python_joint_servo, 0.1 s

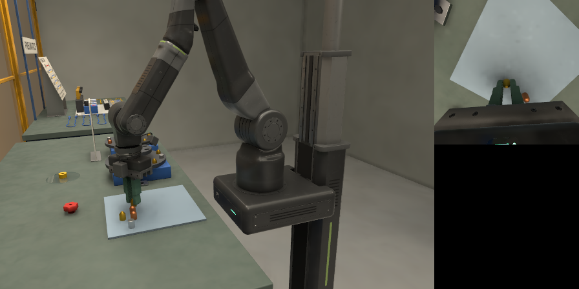R joints -9 35 110 0 35 -31, 438 -6 35, 0 0 -100, -64 77 0, 15. Torso joints 480. Base. Camera 503 847 417, -33 -90 -27, -94 34 -2
arm.servo_j([-0.157, 0.607, 1.919, 0.001, 0.615, -0.540])
arm.gripper.move(0.015)
torso.move(0.480)
base.move(0.000, 0.000, 0.000)

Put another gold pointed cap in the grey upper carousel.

arm.servo_j([-0.131, 0.544, 1.902, 0.001, 0.694, -0.566])
arm.gripper.move(0.008)
